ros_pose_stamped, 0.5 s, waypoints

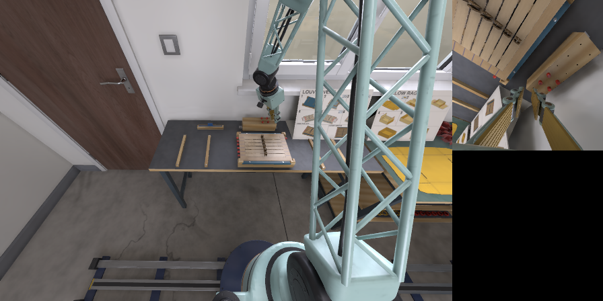R 805 -89 123, 23 -38 -89, 86 50 1, 24. Base. Head 0 50. Camera 57 210 707, 64 0 -77, 0 -100 0
pose: {position: {x: 0.8052, y: -0.0891, z: 0.1227}, orientation: {x: 0.486, y: 0.843, z: -0.112, w: 0.201}}
gripper: {position: 0.0239}
base: {forward: 0.0000, left: 0.0000, turn_left: 0.000}
head: {pan: 0.000, tilt: 0.877}

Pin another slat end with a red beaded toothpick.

pose: {position: {x: 0.8287, y: -0.0651, z: 0.1214}, orientation: {x: 0.405, y: 0.838, z: -0.159, w: 0.329}}
base: {forward: 0.0000, left: -0.0006, turn_left: 0.000}
head: {pan: 0.009, tilt: 0.877}
